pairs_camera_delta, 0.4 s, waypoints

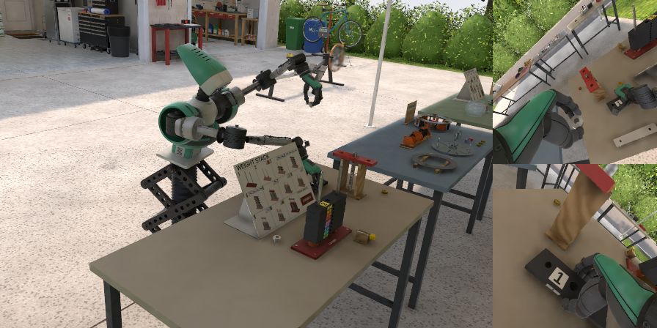R 318 102 2179, -3 92 39, 84 24 -49, 50, tips 16 15 125, 20 81 125, 4 79 126, -13 78 122, -28 88 110. L 319 -303 2233, -5 93 37, -82 -25 52, 20, tips 15 -30 124, 24 -64 126, 6 -66 125, -10 -43 56, -22 -42 51. Base. Camera 907, 5 -93 -37

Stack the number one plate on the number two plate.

R: position x=+0 y=-9 z=-3 rotation rx=+0.0 ry=+0.0 rz=-0.1 grip=-15 thumb thumb_x=+0 thumb_y=+38 thumb_z=-12 index index_x=+0 index_y=-22 index_z=-4 middle middle_x=+0 middle_y=-12 middle_z=-3 ring ring_x=+0 ring_y=-5 ring_z=-1 little little_x=+0 little_y=+1 little_z=+0 | L: position x=-1 y=+0 z=+0 grip=-15 thumb thumb_x=+1 thumb_y=-9 thumb_z=-2 index index_x=-2 index_y=+5 index_z=-2 middle middle_x=+1 middle_y=+5 middle_z=-1 ring ring_x=+0 ring_y=+0 ring_z=+0 little little_x=+1 little_y=+1 little_z=+1
